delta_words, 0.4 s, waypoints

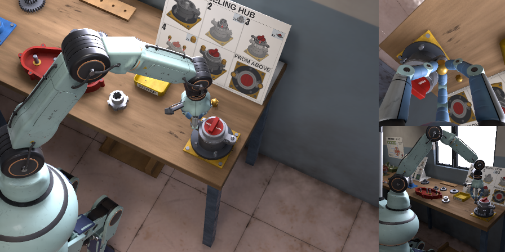R 33 1722 948, 0 100 0, 3 0 100, 15, tips 0 -16 145, 16 6 145, -11 8 144. Base. Camera 1834, 1 88 47, 100 -1 0

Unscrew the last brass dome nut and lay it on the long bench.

R left 1 ccw 3 close 15t499523486i474480479m526487480 B500500500
